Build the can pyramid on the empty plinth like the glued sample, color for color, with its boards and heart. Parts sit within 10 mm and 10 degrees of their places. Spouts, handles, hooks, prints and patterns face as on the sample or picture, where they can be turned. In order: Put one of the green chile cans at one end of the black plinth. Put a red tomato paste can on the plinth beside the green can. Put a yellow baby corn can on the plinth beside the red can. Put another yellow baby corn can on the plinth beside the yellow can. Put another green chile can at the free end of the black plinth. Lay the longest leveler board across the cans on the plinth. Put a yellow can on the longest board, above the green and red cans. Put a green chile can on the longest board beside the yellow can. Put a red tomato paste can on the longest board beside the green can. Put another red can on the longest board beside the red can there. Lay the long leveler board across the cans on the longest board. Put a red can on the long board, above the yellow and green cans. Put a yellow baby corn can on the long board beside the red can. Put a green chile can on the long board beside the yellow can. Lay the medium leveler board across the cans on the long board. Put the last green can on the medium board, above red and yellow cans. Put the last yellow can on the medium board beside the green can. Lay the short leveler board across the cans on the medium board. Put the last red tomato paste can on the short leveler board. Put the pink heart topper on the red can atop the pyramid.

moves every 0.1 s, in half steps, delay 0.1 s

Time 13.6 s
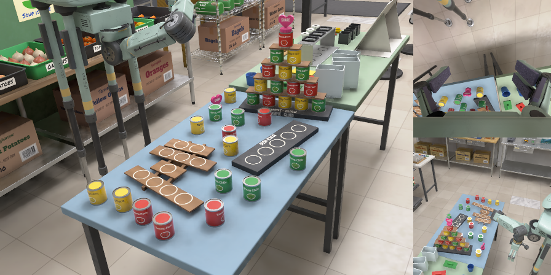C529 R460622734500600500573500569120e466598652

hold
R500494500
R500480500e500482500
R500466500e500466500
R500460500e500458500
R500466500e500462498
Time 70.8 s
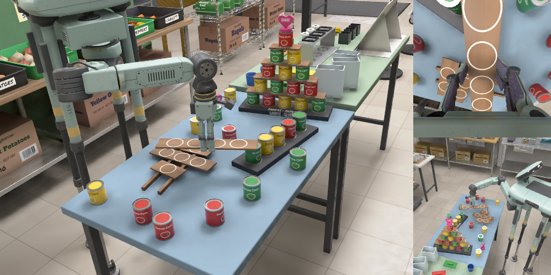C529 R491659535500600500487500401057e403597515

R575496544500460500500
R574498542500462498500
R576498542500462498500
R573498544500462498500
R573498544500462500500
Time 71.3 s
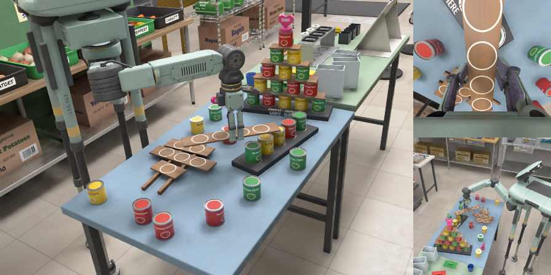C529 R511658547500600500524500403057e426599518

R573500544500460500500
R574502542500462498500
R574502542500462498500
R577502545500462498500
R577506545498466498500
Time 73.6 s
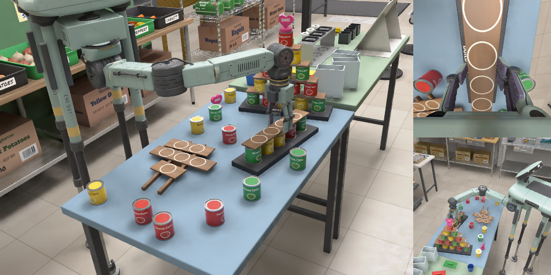C529 R549667569500600500573500431057e464607539

hold
hold
hold
hold
hold
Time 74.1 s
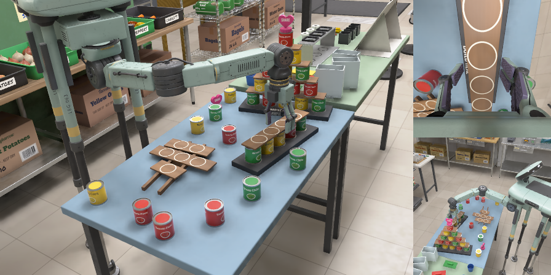C529 R549667569500600500573500431076e464607539

R500498500
R500486500
R497470504
R492454521
R484446544
R473452570500502500500
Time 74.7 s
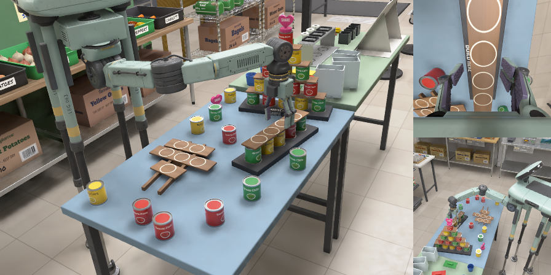C529 R548661571500600500573500431076e463604539

R465464589500504500500
R460478598500504502500
R457486600500504502500
R457492600502504500500
R457492600502504500500
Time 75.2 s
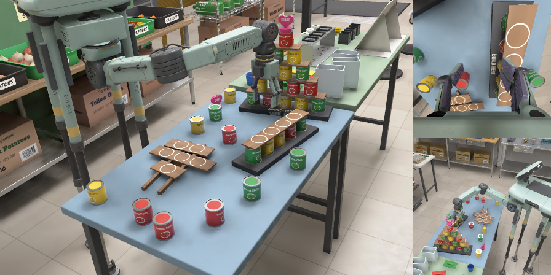C529 R539652594500600499570499429076e465597543

R456494598500504500500
R455496600500504502500
R456498598502504502500e526498535
R457502600502504500500
R461510601502504500500
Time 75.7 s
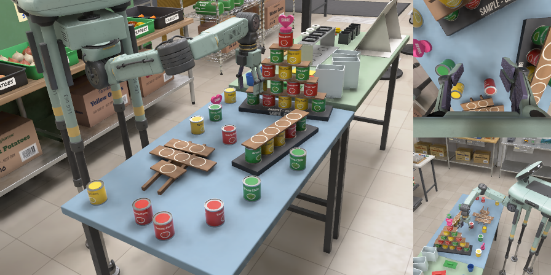C529 R527651620500600499568500426076e470594551

R465512599500504500500
R467518602500504500500
R469522602502504500500
R473526603502504500500
R475530603
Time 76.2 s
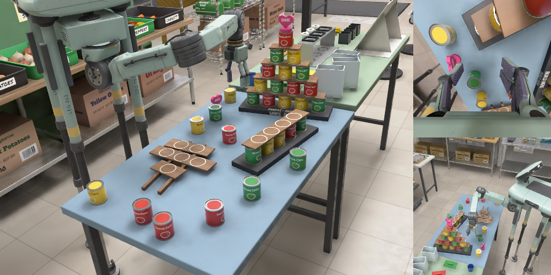C529 R517655647500600500565499424076e479594566

R478536596500504500500
R480538586
R485536568
R490532545
R493526525
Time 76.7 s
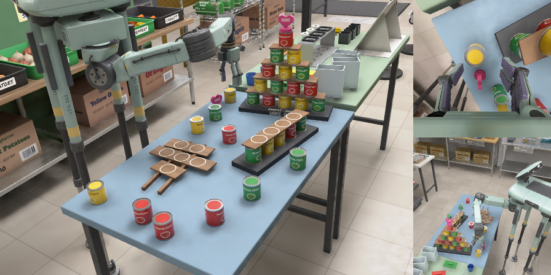C529 R511665673500600499563499422076e487598587

R498518510
R502510502
hold
R500500500
hold
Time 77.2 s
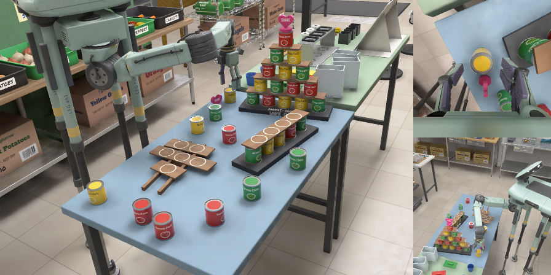C529 R511668675500600500563500422076e487599588

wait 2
R500512500
R500528500500502500500
R500540500
R500542500
R500534500
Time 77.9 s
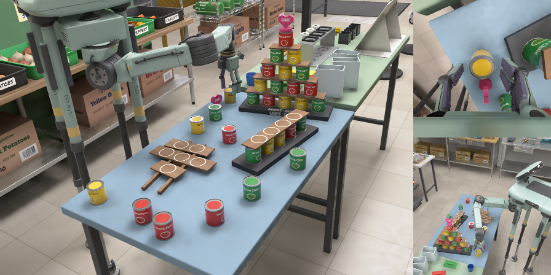C529 R511674675500600500562500422076e488602588

R500522500
R500510500
hold
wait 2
R500500500500500500460
R500500500500500500460
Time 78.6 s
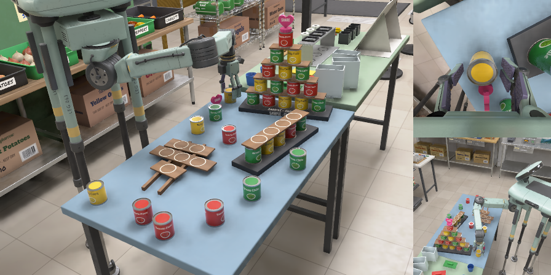C529 R511679675500600500562500422076e488604588

R500500500500500500460
R500500500500500500460
R500500500500500500460
R500500500500500500460
R500500500500500500490
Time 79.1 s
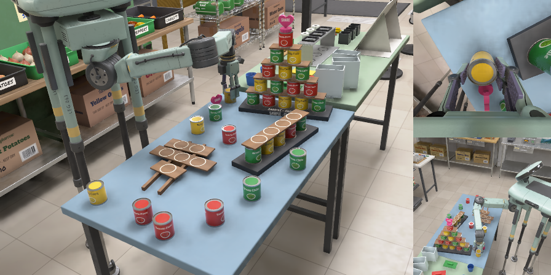C529 R511679675500600500562500422053e488604588

R500500500500500500490
R500492500500500500490
R500478500
R501454494
R506430481
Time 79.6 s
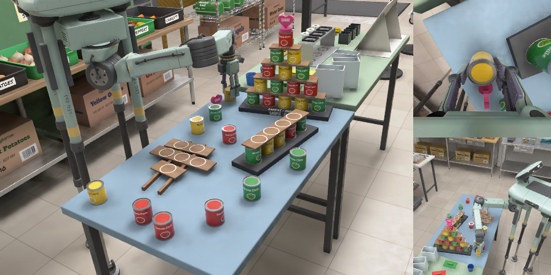C529 R511676675500600500562500422052e488602588

R509418461
R515424440500498500500
R520432422500496502500
R524440413500496502500
R530446406500496500500
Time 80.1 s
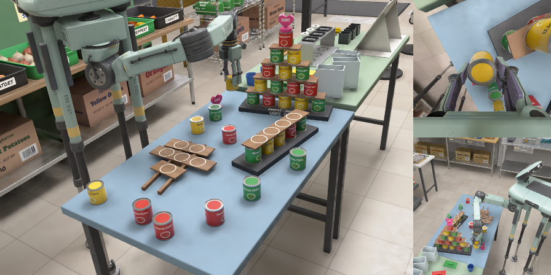C529 R514658663500600500563500423052e483594577

R531454406500496500500e471492436
R535458409500496500500
R539462408498496500500
R546466407498496500500
R552476408498496500500
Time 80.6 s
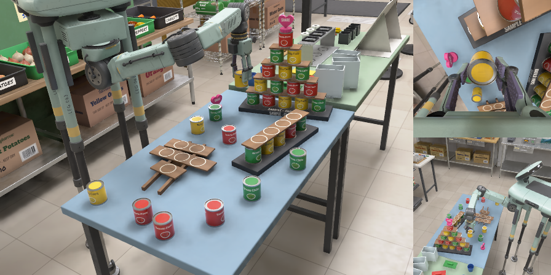C529 R523645638500600501566500425052e475591561

R559484411500496500500
R565494414500496500500
R566502419498496500500
R570508417498496500500
R572512420500496500500
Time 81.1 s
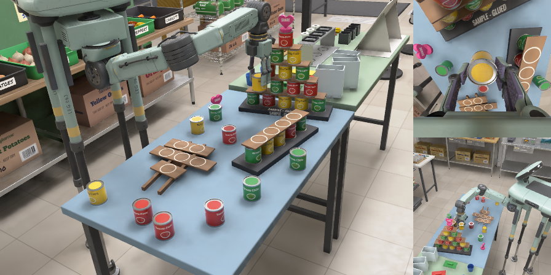C529 R539642614500600500569501428052e472592554

R574518420500496498500
R571522426498496498500
R568528429498496498500
R558530441
R542530457
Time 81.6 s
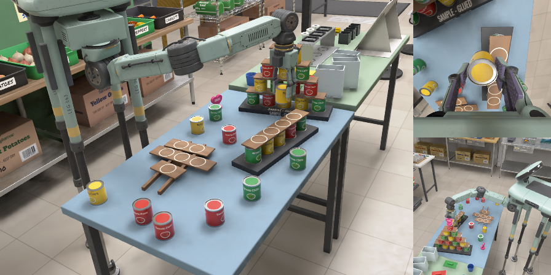C529 R558647593499600501572501430052e476598558

R527524474
R516520489
R507512495
hold
R500500500
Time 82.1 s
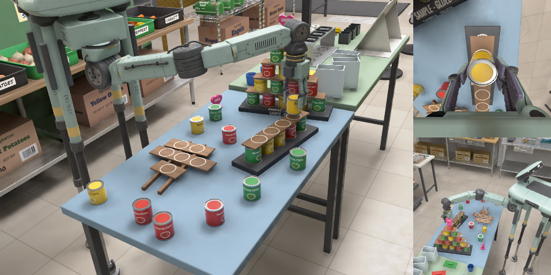C529 R565653586500600500572500431052e479602561

hold
hold
R500510500
R498520500
R498522500
R500516500
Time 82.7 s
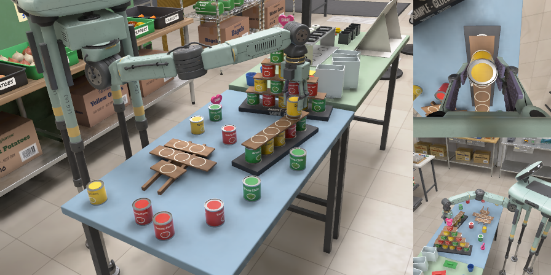C529 R565656586500600500572500430052e479603560

hold
hold
R500502500500500500524
hold
hold
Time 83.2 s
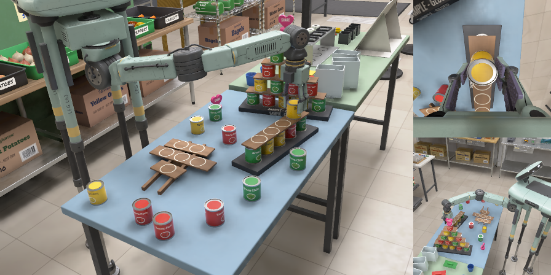C529 R565658586500600500572500430053e478604560

hold
hold
hold
R500496502
R500484500
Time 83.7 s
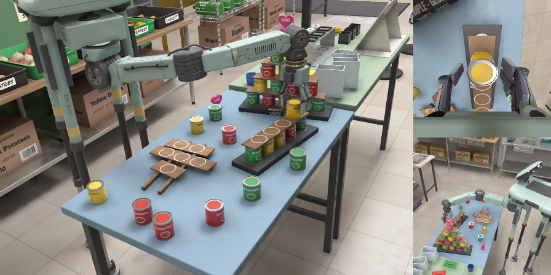C529 R565658586500600500572500430076e478604560

R500466498
R498450489
R495442481500504500500
R494454464500516500500
R495470452500528502500
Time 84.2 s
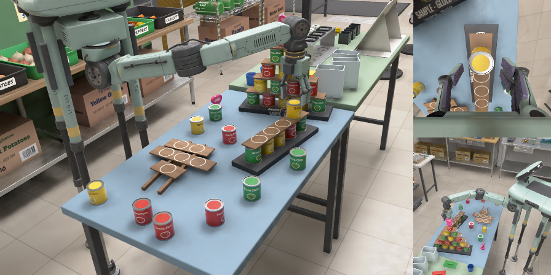C529 R564647583500600500570500429076e477598560

R493486448500534502500
R493492448500538500500
R491500448500538500500
R493506448500538500500
R495512448500538500500
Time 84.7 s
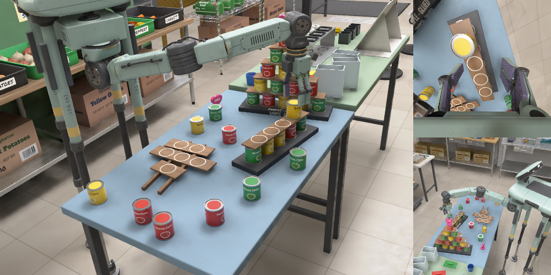C529 R562644571500600500546500411076e475597556

R495514450500538500500
R495518450498538500500
R497522453498538500500
R496524455500538500500
R496526455500538500500
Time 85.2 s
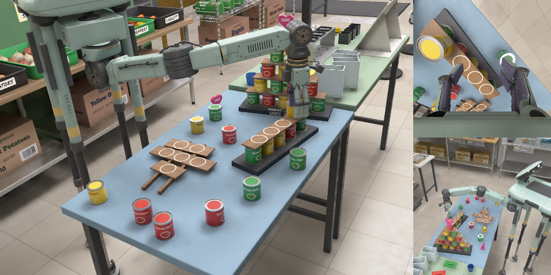C529 R561648557500600500513500401076e472599551

R496528457500538500500
R496530457500538500500
R495528458500538500500
R495530458500538500500
R497534461500538500500
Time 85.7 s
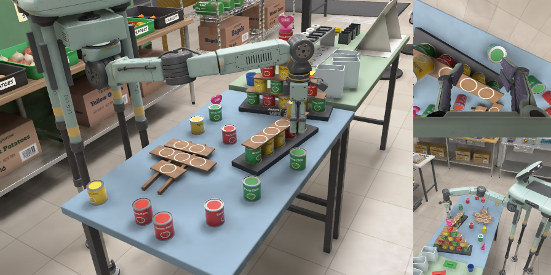C529 R560655546500600500477500403076e470602548

R498536465498534500500
R498538469498524500500
R496538477500514500500
R499534486
R499522492
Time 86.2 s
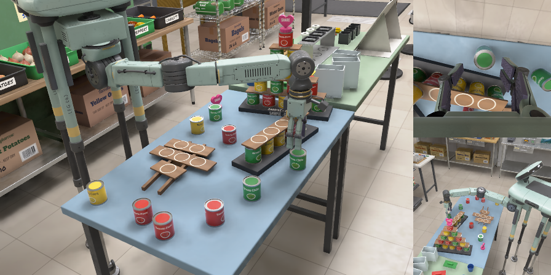C529 R559665537500600500452500412076e470607546

R500512498
hold
hold
hold
hold
R500512500500502500500
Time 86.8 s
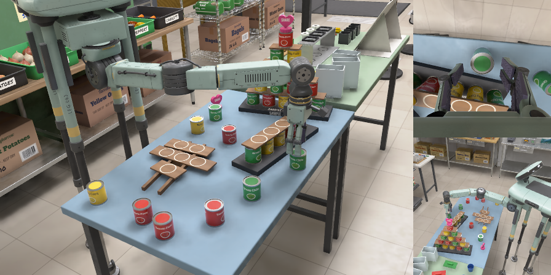C529 R559668536500600500452500412076e470609545

R500528500
R500540500
R500542500
R500534502
R500522500
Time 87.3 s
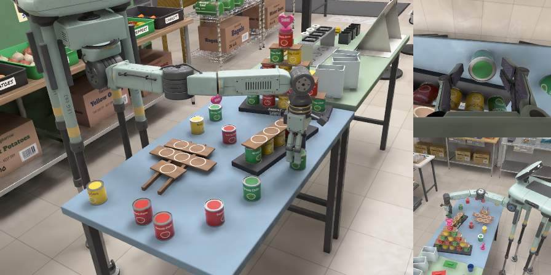C529 R559677536500600500451500413076e470613545

R500508500
hold
R500500500
hold
R500500500500500500460
R500500500500500500460
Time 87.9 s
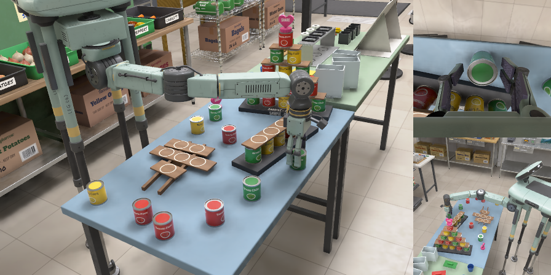C529 R559678536500600500451500413076e470614545

R500500500500500500460
R500500500500500500460
R500500500500500500460
R500500500500500500460
R500500500500500500490
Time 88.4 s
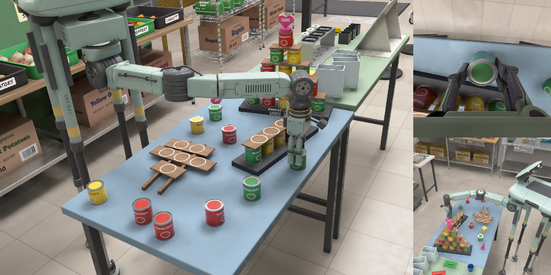C529 R559678536500600500451500413053e470614545

R500500500500500500490
R500498500500500500490
R500486500
R500470502
R499448508500496500500
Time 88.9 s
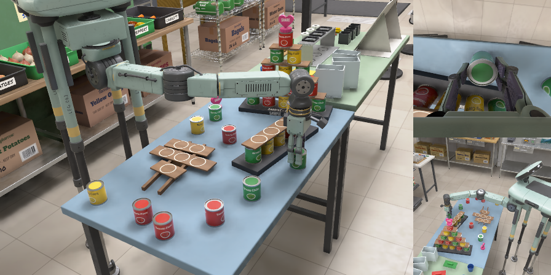C529 R559677536500600500451500413052e470614545

R497436516500488500500
R496442522500478500500
R496454524500468500500
R496462524500464500500
R495464526500462500500
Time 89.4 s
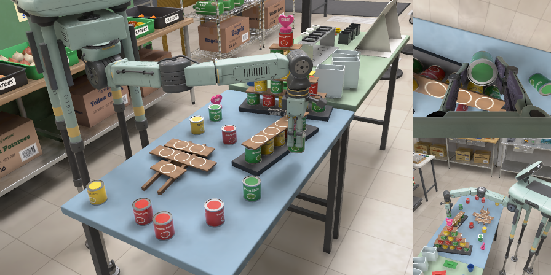C529 R558663541500600500468500405052e468606544

R495464528500462500500
R497466528500462500500
R497468528500462500500
R495470530502464500500
R494472531502464500500
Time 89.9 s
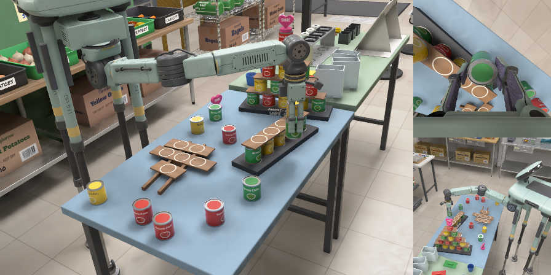C529 R557654548500600500503499400052e467602544

R493472535500462500500
R493476537500462500500
R493480537500464500500
R495484540500464500500
R495488540500464502500
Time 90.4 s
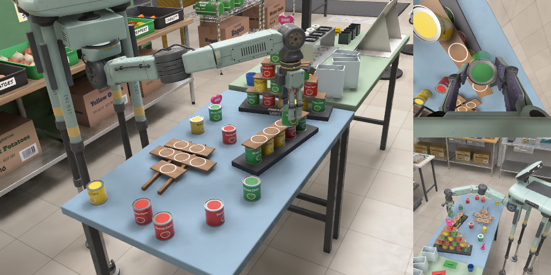C529 R556648557500600500536500407052e467598544

R494492542502462502500
R494496542502464500500
R492504541500466500500
R493510539500468500500
R496518534500476500500
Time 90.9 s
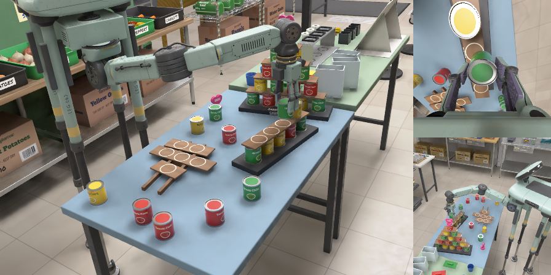C529 R554648569500600500565500424052e467598546

R497524528500486500500
R496524520502494500500
R498518510
R500510502500500500500
hold
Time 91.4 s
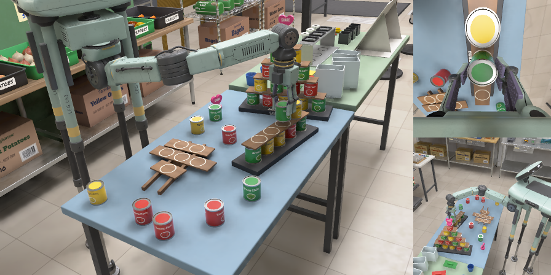C529 R553653574500600500572501431052e468600545

R500498500
hold
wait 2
R498510500
R498520498
R498522498
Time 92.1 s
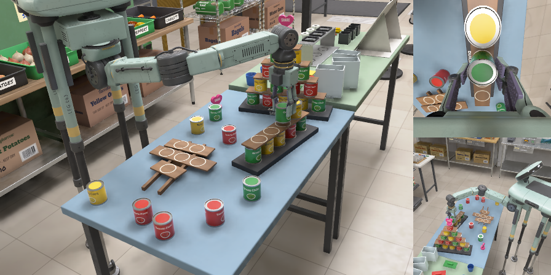C529 R553655574500600500572500431052e468601545

R500516500
R500508500
hold
hold
R500502500500500500524
hold
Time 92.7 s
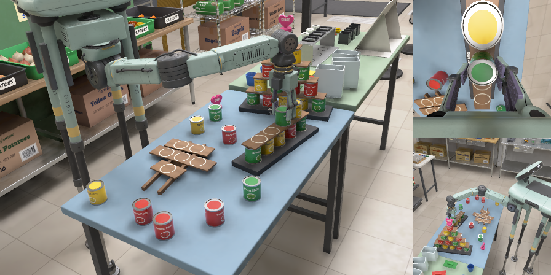C529 R553657574500600500572500431052e468602544

hold
hold
hold
hold
R500492500
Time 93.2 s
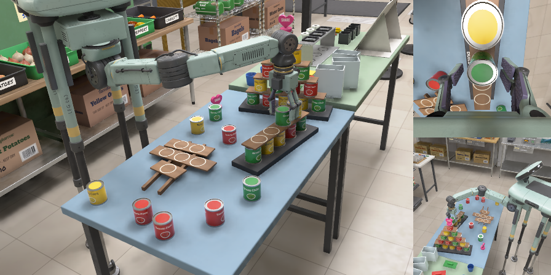C529 R553658574500600500572500431076e468603544

R500478500
R497458495
R492444488
R481442470500498500500
R463454444500496500500
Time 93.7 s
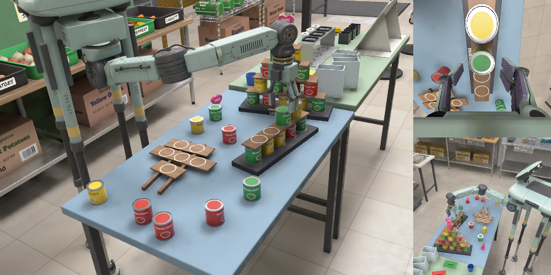C529 R552648572500600500572500431076e467599545

R451470424500494500500
R445484413500492500500
R445498411500490502500
R443504410500490502500
R443508412502490500500
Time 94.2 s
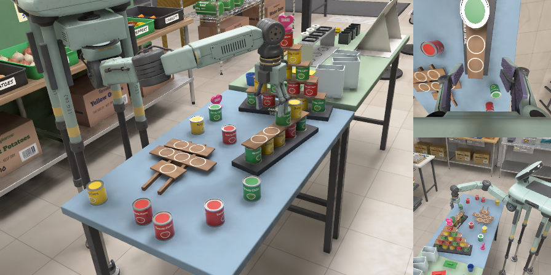C529 R538643550500600500577500436076e453595532

R442510408500490500500
R443512410500488502500
R443516410500488502500
R443520410500490500500
R443524410500490500500
